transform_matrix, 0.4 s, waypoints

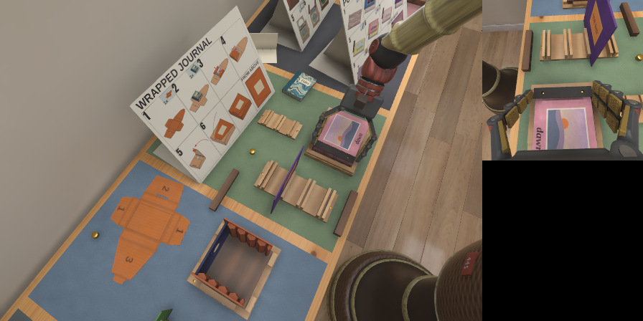R 582 -109 54, -7 56 -82, 99 13 0, 117. Base. Camera 551 351 747, 29 -34 -89, -79 -61 -3
matrix: -0.107 0.992 -0.070 0.582 0.816 0.128 0.564 -0.109 0.568 0.003 -0.823 0.054; gripper: 0.117
base: 0.000 0.000 0.000

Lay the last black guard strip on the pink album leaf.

matrix: -0.109 0.992 -0.069 0.582 0.816 0.128 0.563 -0.108 0.567 0.005 -0.823 0.052; gripper: 0.109
